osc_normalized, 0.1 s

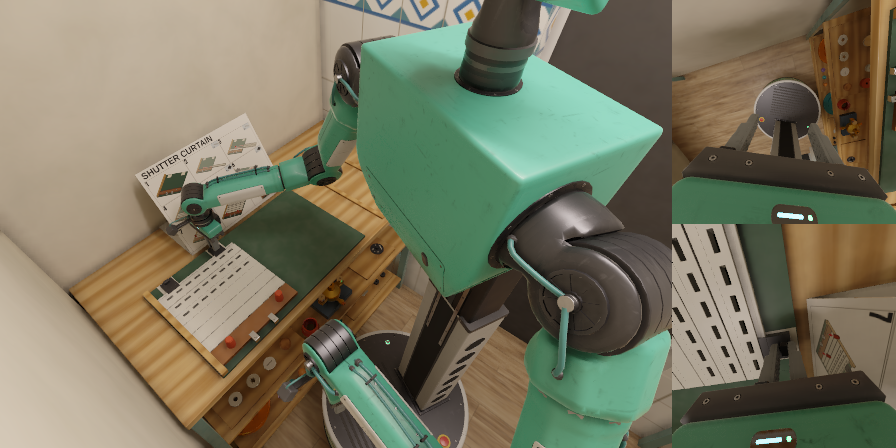R 453 -519 35, -1 0 -100, 44 -90 -1, 13. L 303 81 167, 0 0 -100, 0 -100 0, 74. Base. Camera 400 317 980, -27 -60 -75, -91 41 0

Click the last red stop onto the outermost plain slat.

[0.000, 0.000, 0.000, 0.000, 0.000, 0.000, 1.00, 0.000, 0.000, 0.000, 0.000, 0.000, 0.000, -0.34, 0.000, 0.000, 0.000]
